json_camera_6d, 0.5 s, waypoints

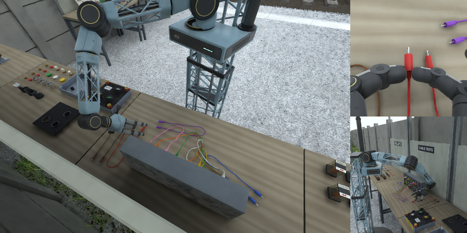R -271 42 994, 49 7 87, 80 36 -48, 6, tips 0 -15 158, 30 95 176, 0 14 160, -30 99 175. Camera 855, -3 -62 -78
{"arm": {"position": [-0.271, 0.042, 0.994], "rotation": [0.346, -0.930, -0.122, 0.802, 0.361, -0.476], "gripper": 0.006, "thumb": [0.000, -0.015, 0.158], "index": [0.030, 0.095, 0.176], "middle": [0.000, 0.014, 0.160], "ring": [-0.030, 0.099, 0.175]}}

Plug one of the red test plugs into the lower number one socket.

{"arm": {"position": [-0.229, 0.030, 0.950], "rotation": [0.520, -0.834, -0.183, 0.541, 0.488, -0.685], "gripper": 0.000, "thumb": [0.000, -0.003, 0.150], "index": [0.030, 0.095, 0.176], "middle": [0.000, -0.004, 0.150], "ring": [-0.030, 0.096, 0.176]}}
